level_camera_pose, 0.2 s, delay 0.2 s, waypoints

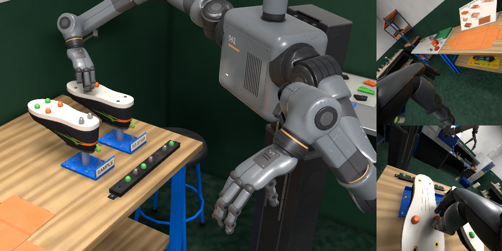R -319 777 1631, 0 100 0, 47 0 -88, 17, tips 16 29 124, 25 61 124, 6 63 125, -13 42 58. L 141 595 752, 0 100 0, 89 0 45, 96, tips 17 13 122, 29 -106 123, 6 -107 125, -18 -107 121. Base. Camera 978, 2 49 87, 100 -5 0
R420694658500600500547500412017t500500500i500500500m500500500r500500500 L535649438500600500589500545096t500500500i500500500m500500500r500500500 B500500500

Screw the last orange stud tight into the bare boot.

R420694658500600500599501489022t500497500i501503500m500503500r500498509
